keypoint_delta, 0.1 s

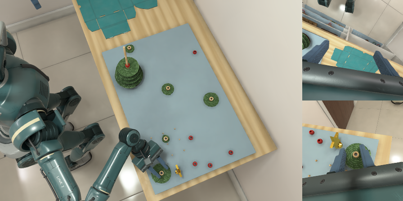R 37 1052 79, 56 65 -52, -68 0 -74, 34. L -450 771 689, 0 100 0, -58 0 82, 110. Base. Camera 1116, 0 94 33, 100 0 0

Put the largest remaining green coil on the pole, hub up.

R501502498500498497499498498 L500500500 B500500500
